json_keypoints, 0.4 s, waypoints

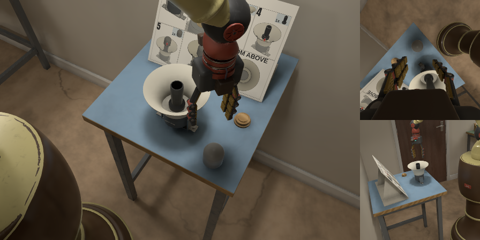R 270 -494 188, 0 0 -100, -49 87 0, 76. Camera -170 -491 795, 56 9 -83, 17 -99 1
{"arm": {"points": [269.6, -494.2, 308.4, 293.3, -535.5, 188.3, 246.3, -452.1, 188.5]}}

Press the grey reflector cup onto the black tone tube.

{"arm": {"points": [246.7, -518.0, 223.8, 284.1, -549.5, 104.2, 210.8, -487.9, 103.5]}}
